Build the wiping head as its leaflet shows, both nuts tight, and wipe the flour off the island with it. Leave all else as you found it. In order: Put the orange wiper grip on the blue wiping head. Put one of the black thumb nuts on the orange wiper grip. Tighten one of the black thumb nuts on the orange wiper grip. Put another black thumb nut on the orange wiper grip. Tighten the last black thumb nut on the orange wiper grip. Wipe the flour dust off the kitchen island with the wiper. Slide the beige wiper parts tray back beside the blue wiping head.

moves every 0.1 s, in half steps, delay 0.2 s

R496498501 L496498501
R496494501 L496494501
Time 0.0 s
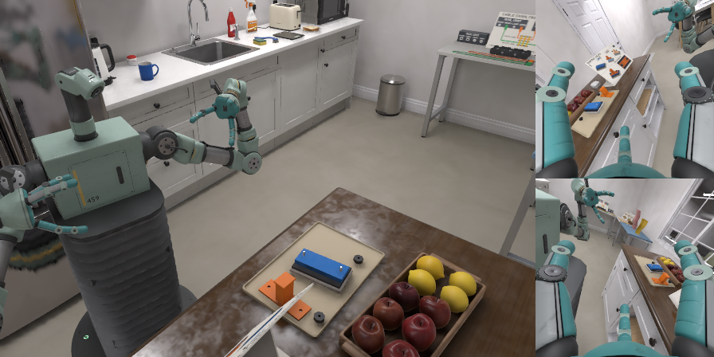C533 R383638443584508553552511416142t500418647i571541647m429541647e323702402 L460633538484507402401497516142t500582647i571459647m429459647e479697587

R496486501e500488500 L496484501e500488500
R498472500e500474502 L498470500e500474500
R498456500e500460502 L498456500e500458500
R498442500e502446498 L498442500e502446500
R496434501e503436495 L496434501e505436503
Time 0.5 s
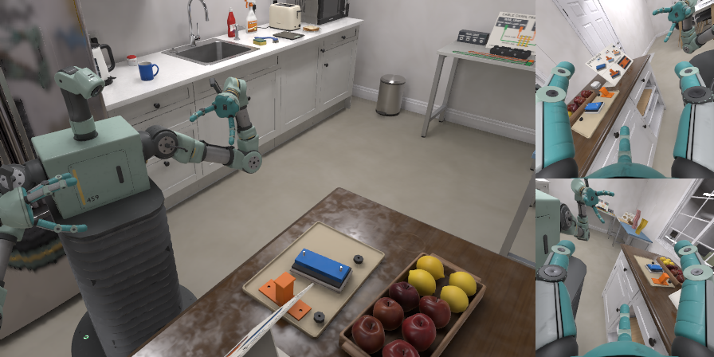C533 R383635443584508553552512415142t500418647i571541647m429541647e324698402 L460631538484507402401497516142t500582647i571459647m429459647e479694587

R496436501e501438496 L496434501e502438502
R496440501e500444500 L496440501e500442500
R496440503e500444500 L496440501e500444500
R496440503e500444500 L496440501e500444500
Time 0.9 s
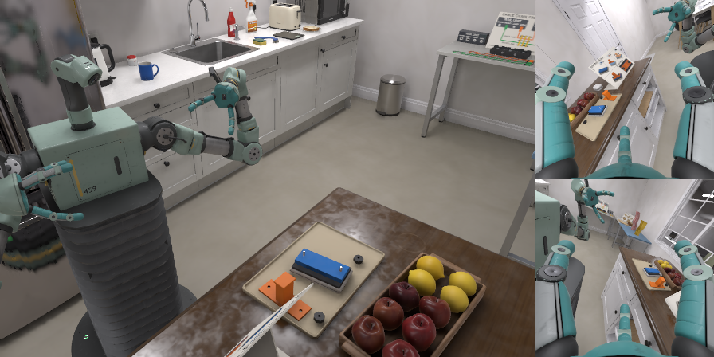C533 R383625443584508553552512415142t500418647i571541647m429541647e324688401 L460621538484507402401497516142t500582647i571459647m429459647e479684587

R496440503e500444500 L496440503e500444500
R498442500e500446502 L496442503e500444500
R498444500e498446502 L496442501e500446498
R498442500e500446502 L496442501e500446498
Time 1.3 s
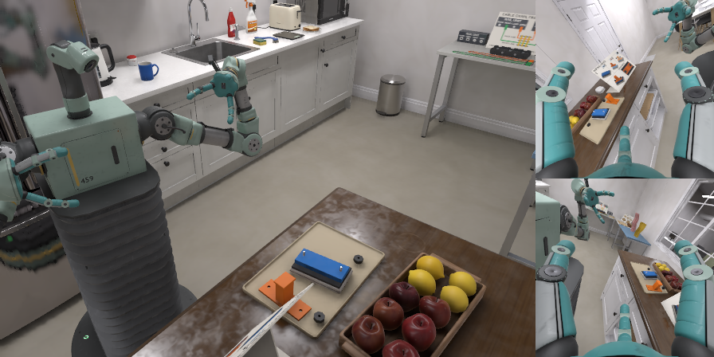C533 R383616443584508553552512415142t500418647i571541647m429541647e324679401 L460611538484507402401497516142t500582647i571459647m429459647e479674587

R496442501e498446502 L498442500e500446498
R496440501e500444502 L498440500e500444500
R496442501e498446502 L496442501e498446500
R496446501e499450504 L496444501e498448498
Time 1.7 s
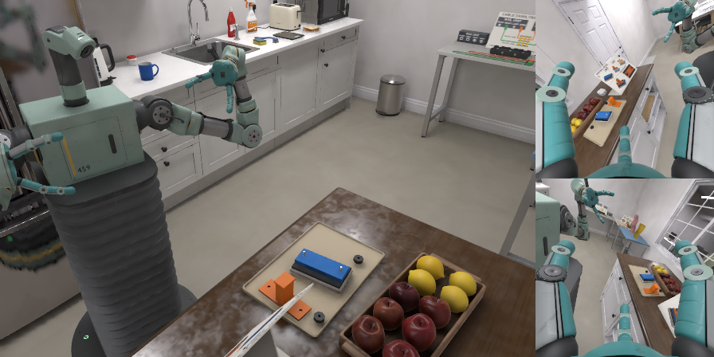C533 R383607443584508553552512415142t500418647i571541647m429541647e324669401 L460602538484507402401497516142t500582647i571459647m429459647e479665587

R496454501e495458509 L496454501e493458495
R496468501e495472509 L496466501e495470495
hold
hold
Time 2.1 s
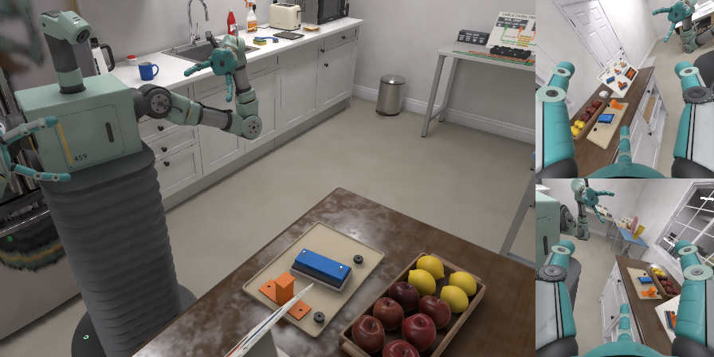C533 R383599443584508553552512415142t500418647i571541647m429541647e324663402 L460595538484507402401497516142t500582647i571459647m429459647e479659587

hold
hold
B503503502
B509511506
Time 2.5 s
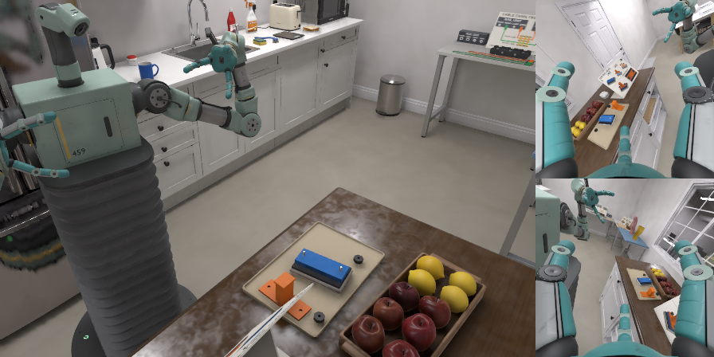C533 R383598443584508553552512415142t500418647i571541647m429541647e323661402 L460593538484507402401497516142t500582647i571459647m429459647e479657587

B517520511
B524529516
B530537520
B535544524
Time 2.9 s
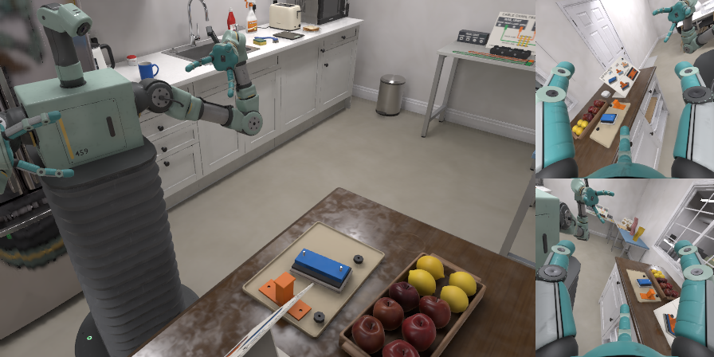C533 R390597443583507555554511417142t500418647i571541647m429541647e337661401 L465592539486507401401498514142t500582647i571459647m429459647e486657589

B539548526
L499498504 B541551528
B542552529
B541552529
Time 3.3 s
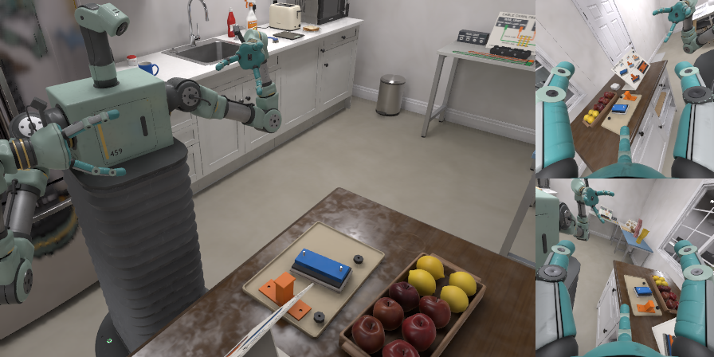C533 R422597445579508561560512421142t500418647i571541647m429541647e371661399 L490593546493507401400497507142t500582647i571459647m429459647e506657598

B539549527
B536545524
B532539521
B526531517
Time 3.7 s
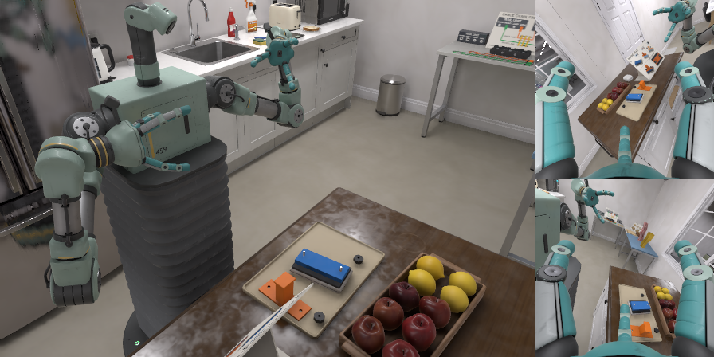C533 R456597450574508567566512426142t500418647i571541647m429541647e408661399 L515593557501507400400497499142t500582647i571459647m429459647e526657609

B519523513
B511514508
hold
hold
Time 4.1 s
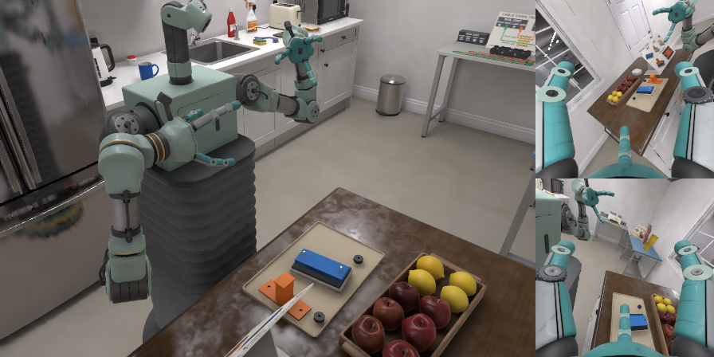C533 R475597454570508571570512429142t500418647i571541647m429541647e426661401 L530593563506507400400497494142t500582647i571459647m429459647e537656615

hold
hold
hold
hold
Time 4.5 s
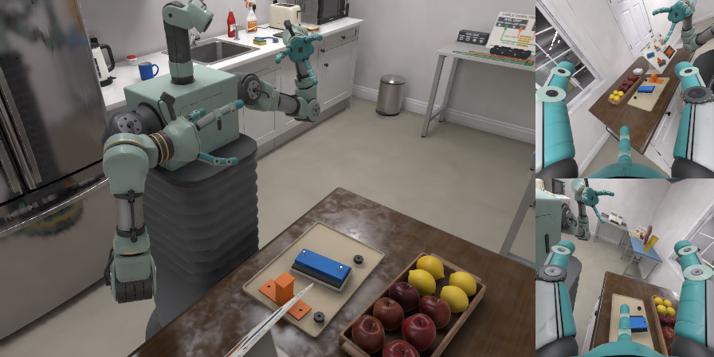C533 R474597454570508571570511429142t500418647i571541647m429541647e426661401 L528592563506507400400497494142t500582647i571459647m429459647e536657615

hold
hold
hold
hold
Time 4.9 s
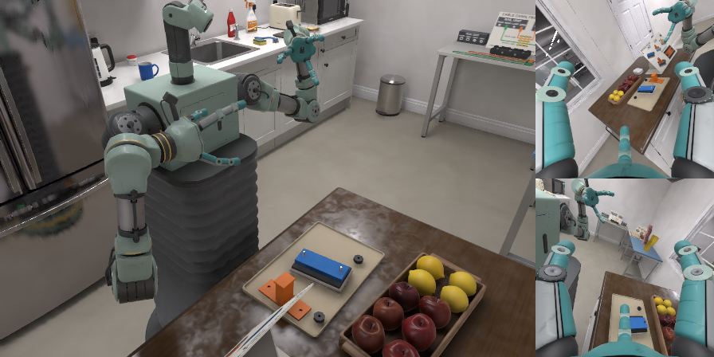C533 R476597454570508571570512429142t500418647i571541647m429541647e426661401 L530593564506507400400497494142t500582647i571459647m429459647e536657615

hold
hold
hold
Le507498495
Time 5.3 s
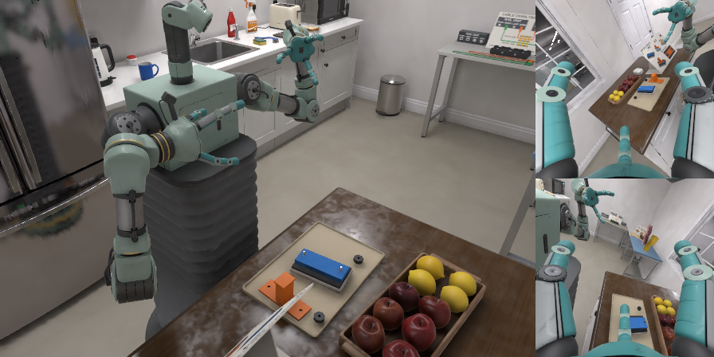C533 R475597454570508571570511429142t500418647i571541647m429541647e426661401 L529593563506507400400497494142t500582647i571459647m429459647e536657615

Le516496485
Le523494480
R496498499t500502500i498499500m502499500 Lt500497500i498501500m502501500e525492478
R500504486503502508500t500511500i491495500m509495500 L509498503504502499500t500489500i490506500m510506500
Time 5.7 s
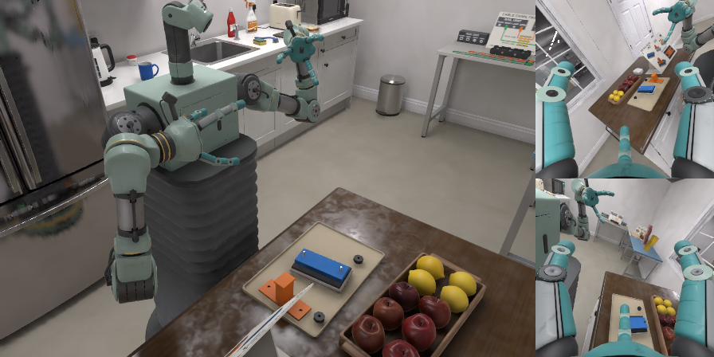C533 R475597454570508571570512429142t500418647i571541647m429541647e426661401 L529593564506507400400497494142t500582647i571459647m429459647e538656613

R505514467505504519500t500512500i490494500m510494500 L523498505506504497500t500488500i490506500m510506500
R510532448512510537500t500511500i491495500m509495500 L540502496511506494500t500490500i490506500m510506500
R512550433516516552500t500507499i491495499m509495499 L551508478517508491500t500493500i491505500m509505500
R514566423520522566500t500506500i491495500m509495500 L559516452521512491500t500494500i490506500m510505500
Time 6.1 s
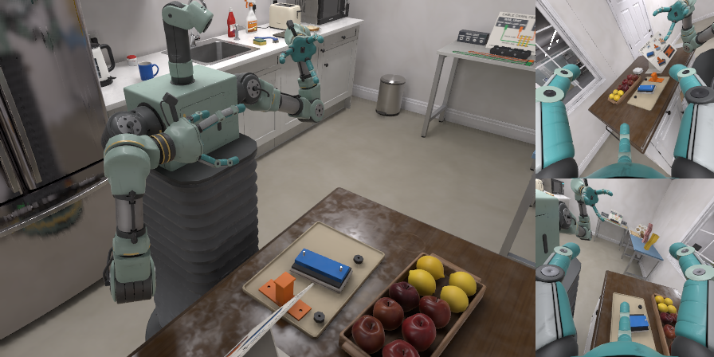C533 R476599451571511570568517429126t500429647i562536647m438536647e423661400 L532593564505509401400498495126t500571647i562465647m438465647e540655613

R515574415524528575500t500505500i491495500m509495500e424474479 L566522429525514490500t500495500i490505500m510505500
R518580408526534579500t500506500i490494500m510494500e428468479 L568528402525516490500t500494500i490505500m509506500
R520582406526540579500t500507500i490494500m510494500e436462480 L567534382525516490500t500493500i490506500m510506500e525472492
R519580404526544577500t500508500i490494500m510494500e444458480 L562540363524516488500t500492500i491505500m509505500e536466482
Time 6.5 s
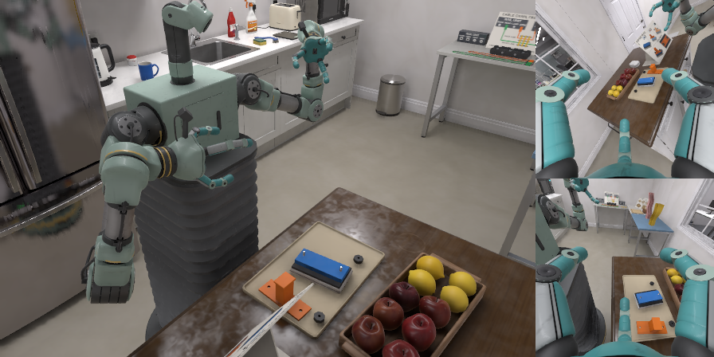C533 R479610438571529563547547425106t500436647i552530647m448530647e411657396 L542596556498521402400503502104t500564647i551471647m449470647e540653614

R520578406524548573500t500508500i490494500m510494500e456456480 L554542350524516488500t500492500i496503500m504502500e541454479
R517568414520548564500t500508500i490494500m510494500 L539542350521514489500t500492500i497502500m503502500
R515560427516544552500t500508500i490494500m510494500 L525540363517512491500t500492500
R513550437513540545500t500508500i490494500m510494500 L513538375515510494500t500499500i492504499m508505499
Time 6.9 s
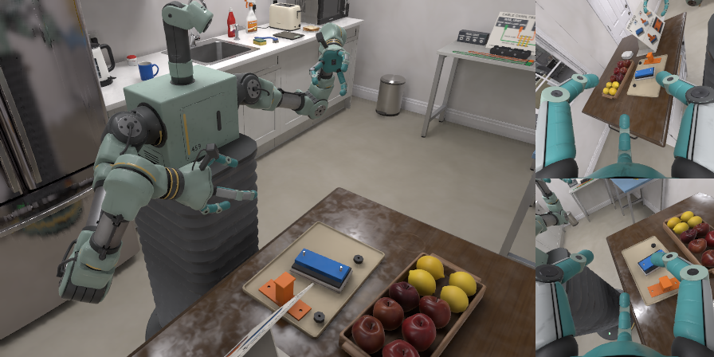C533 R483624422568551552503569428082t500446647i540523647m460523647e403651393 L552603534490535407401507513085t500554647i542476647m458475647e546646612

R511548442512538539500t500511500i495497500m505497500 L506536382513510494500t500500499i499500500m501500500
R511546444510538539500t500512500i496498500m504498500 L496540381513510494500t500495499i495503499m505503499
R513550441510540537500t500512500 L489544376513512494500t500496500i503499500m497498500
R515552439510542537500t500504499i491495498m509495498 L480548370513512494500
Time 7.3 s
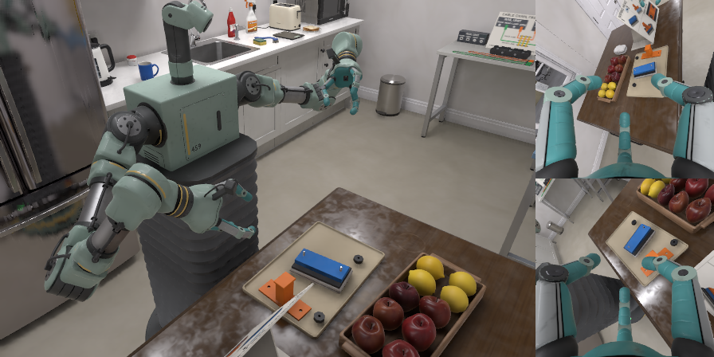C533 R485633411564565542469571437060t500457647i531517647m469517647e400647392 L555610513486544411403509520076t500551647i538478647m462478647e552637607

R518564430510546537500t500503500i499499500m501499500 L463560354515516494500
R518574422509546535500t500507498i492495497m508495497e516498498 L445572341519518491500i502499500
R517580425509542529500t500503500i503502500m497502500e516508501 L425582340521520491500
R514580433506534523500e515514504 L408586350523520490500
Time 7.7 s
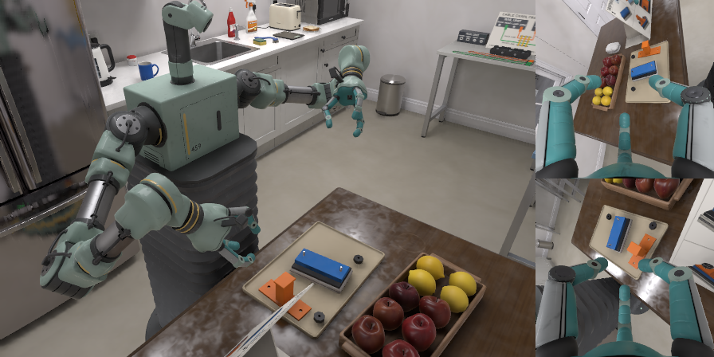C533 R488643400557576531441565452047t500465646i526515646m474515646e401644391 L552620492480552417405510529077t500547647i540477646m460477646e561637589

R507570454502522514500t500498501e507520507 L397586370523522490500
R502554475 L392586391523522490500
R499532494 L395582411521522491500
R500514500m499500501 L405578422521522493500e489518380
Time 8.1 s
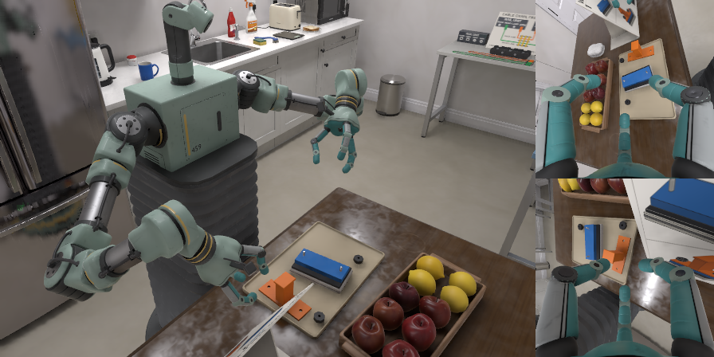C533 R490656389552582524426558466049t500467646i528516646m472516646e402647392 L538635468474563427409510541077t500547647i541477646m459476646e566640563

Ri500500501 L425574421521524493500e484514383
L446570411521524495500e480506384
L464566398521524495500e475494380
L475566391521524495500e469490377
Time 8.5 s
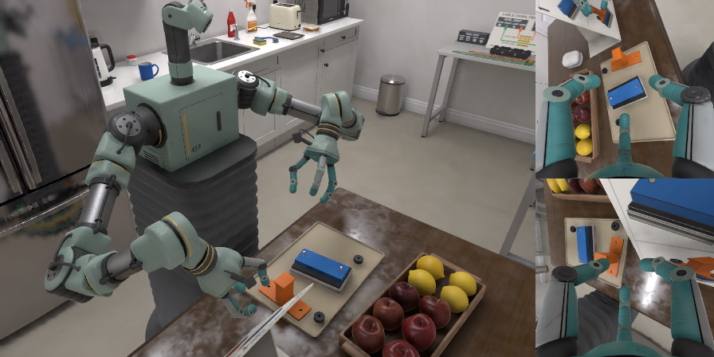C533 R490659389553582523425558467050t500467647i529517646m471517647e402648392 L524648454468573439416508554077t500547647i541477646m459476646e564642543

L482564383519522495500e461490377
L484566383516518496500
L483566389512514496500
L483564403508510497500
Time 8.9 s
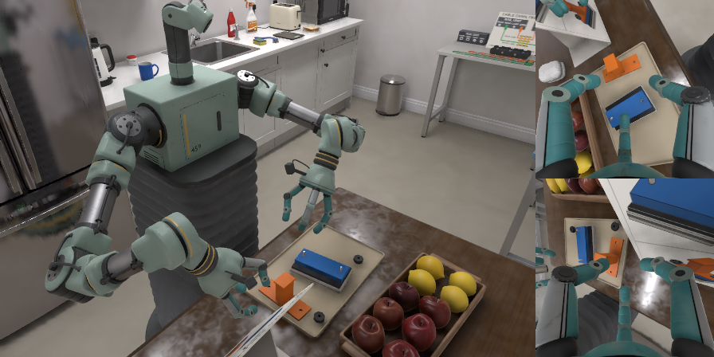C533 R491660388552582523425557466050t500467647i528516647m471516647e402648392 L520660436462580453424502565077t500547647i541477646m459476646e558641523

L483556428
L485546454
L488528478500500500500
hold
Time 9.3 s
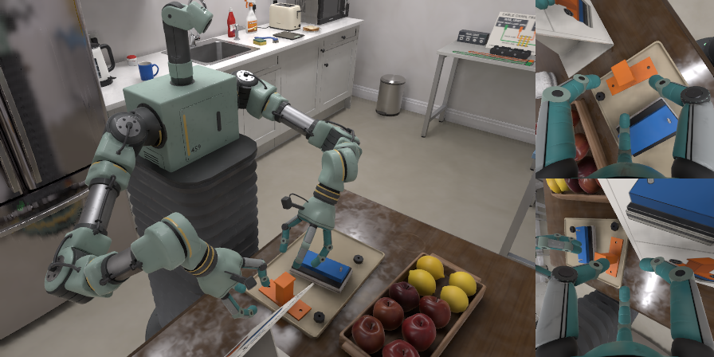C533 R490660388553582523425558467050t500467647i528516647m471516647e402648392 L517671421461583460428500570077t500547647i541477646m459476646e551641511

L498502498
hold
hold
hold
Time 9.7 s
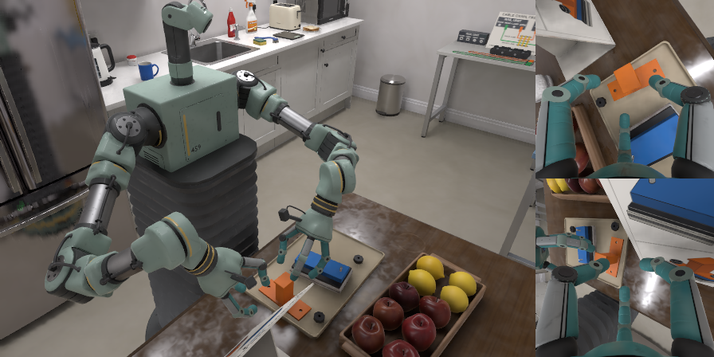C533 R490659389553582523425557466050t500467647i528516647m471516647e402648392 L516673419461583460428500570077t500547647i541477646m459476646e550642510

L499496504
R499496504
R499494506
hold
R499494506
hold
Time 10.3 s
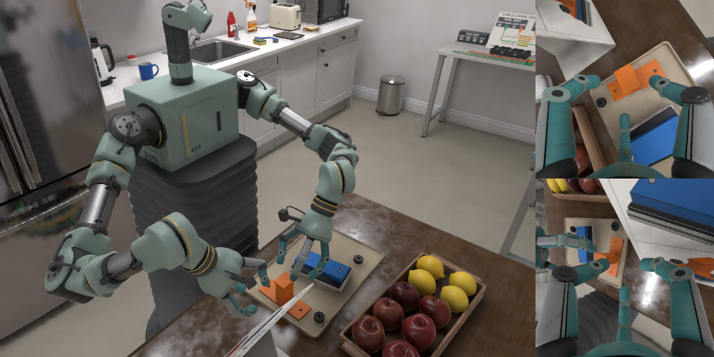C533 R490659389553582523425558467050t500467647i528516647m471516647e402648392 L516673418461583460428500570077t500547647i541477646m459476646e550642510

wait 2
L494508499t500495500i496502500m504503500
L487522494498500500500
L477538485t500495500i496502500m504503500
L475544482t500495500i496502500m504502500
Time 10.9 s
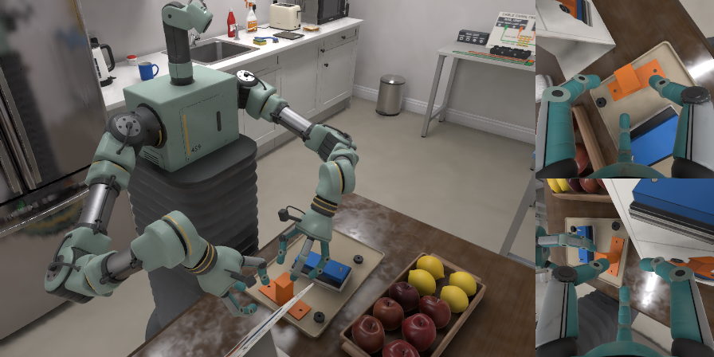C533 R490659389553582523425558466050t500467647i528516647m471516647e402648392 L516674418461583460428500570074t500545647i539477646m461477646e549643509

L475542482t500495500i496502500m504502500
L482534487t500495500i496502500m504502500
L489520492t500494500i496502500m504502500
Lt500494500i496502500m504502500
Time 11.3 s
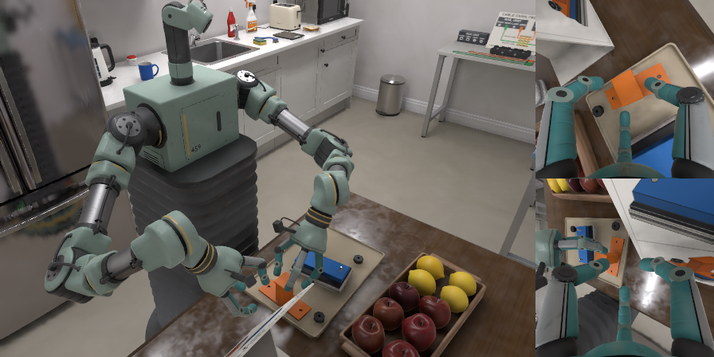C533 R490659389553582523425558467050t500467647i528516647m471516647e402648392 L512681415461582460428500570063t500538647i535480646m465480647e546647507

Lt500494500i496503500m504502500
Lt500494500i496503500m504502500
Lt500494500i496503500m504502500
Lt500494500i496502500m504502500
